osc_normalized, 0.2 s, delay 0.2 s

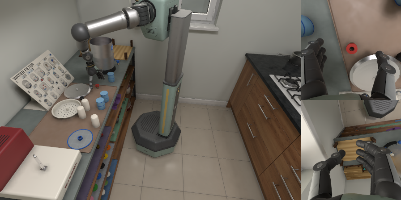R 438 -403 1222, 0 -1 -100, -28 96 -1, 25, tips 0 -23 145, 23 21 147, 0 21 146, -23 20 146. L 429 331 903, -11 -4 -99, -10 99 -3, 123, tips 0 71 146, 23 -70 147, 0 -69 147, -23 -70 147. Base. Camera -443 1181 1723, 31 -69 -66, -90 -44 3

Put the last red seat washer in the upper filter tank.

[0.000, 0.000, 0.000, 0.000, 0.000, 0.000, 0.60, 0.000, 0.000, 0.000, 0.000, 0.000, 0.000, 0.000, 0.000, 0.000, 0.000, 0.000, 0.000, 0.001, 0.003, 0.008, -0.003, -0.029, -0.150, -0.51, 0.000, -0.021, 0.005, 0.000, 0.044, 0.000, 0.000, 0.039, 0.005, 0.000, 0.047, 0.000, 0.000, 0.000, 0.000]
